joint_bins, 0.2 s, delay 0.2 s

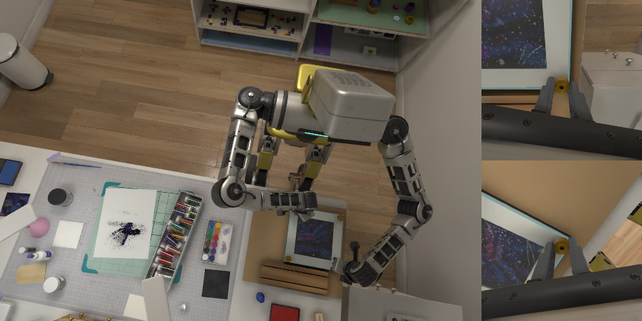R joints 93 5 -116 109 84 -65 -29, 304 22 45, 0 -1 -100, -73 -68 0, 22. L joints 56 37 -60 85 63 -95 26, 494 220 46, 0 0 -100, 22 98 0, 23. Torso joints 379. Base. Camera 485 -182 1145, -30 -4 -95, -19 98 1

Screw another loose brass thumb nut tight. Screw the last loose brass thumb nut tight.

123 131 132 128 124 124 216 1 135 130 116 127 135 133 42 0 128 128 128 128
